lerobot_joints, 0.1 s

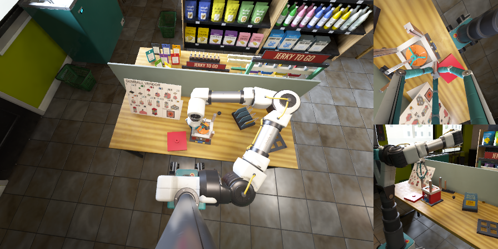R joints 110 33 -104 120 -80 79 151, 363 -37 262, 2 0 -100, -40 92 -1, 16, tips 0 -16 199, 12 6 199, -13 7 199. Torso joints 366. Base. Camera 59 -4 1126, 36 1 -93, 3 -100 0
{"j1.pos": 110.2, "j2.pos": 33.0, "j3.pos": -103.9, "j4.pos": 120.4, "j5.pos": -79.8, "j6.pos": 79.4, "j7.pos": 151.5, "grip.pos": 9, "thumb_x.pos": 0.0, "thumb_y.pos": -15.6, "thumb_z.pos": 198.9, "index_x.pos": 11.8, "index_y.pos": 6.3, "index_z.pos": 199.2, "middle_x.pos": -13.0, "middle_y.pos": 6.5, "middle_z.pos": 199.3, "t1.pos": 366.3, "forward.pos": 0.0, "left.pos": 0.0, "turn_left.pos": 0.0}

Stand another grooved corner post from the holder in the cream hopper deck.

{"j1.pos": 109.9, "j2.pos": 32.9, "j3.pos": -104.2, "j4.pos": 120.6, "j5.pos": -80.4, "j6.pos": 79.0, "j7.pos": 151.7, "grip.pos": 1, "thumb_x.pos": 0.0, "thumb_y.pos": -7.6, "thumb_z.pos": 196.8, "index_x.pos": 7.4, "index_y.pos": 2.9, "index_z.pos": 197.2, "middle_x.pos": -3.9, "middle_y.pos": -2.2, "middle_z.pos": 195.1, "t1.pos": 366.3, "forward.pos": 0.0, "left.pos": 0.0, "turn_left.pos": 0.0}
